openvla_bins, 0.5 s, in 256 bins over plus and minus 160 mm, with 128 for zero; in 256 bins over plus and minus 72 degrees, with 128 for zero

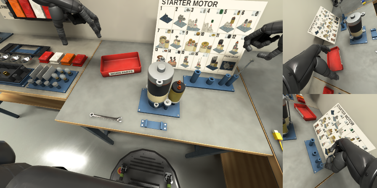R 390 -139 393, -10 56 82, -55 -72 42, 11, tips 18 29 107, 17 65 108, 7 43 74, -10 40 66, -21 39 60. L -198 -190 369, 3 54 84, -91 37 -20, 94, tips 15 8 124, 24 -101 125, 6 -102 125, -10 -41 66, -21 -39 59. Base. Camera 1266, -3 -54 -84

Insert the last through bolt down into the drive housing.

142 132 137 128 127 127 28 128 128 128 128 128 128 128 128 128 128 128 128 128 128 128 128 128 128 128 128 128 251 128 128 128 128 128 128 128 128 128 128 128 128 128 128 128 128 128 128
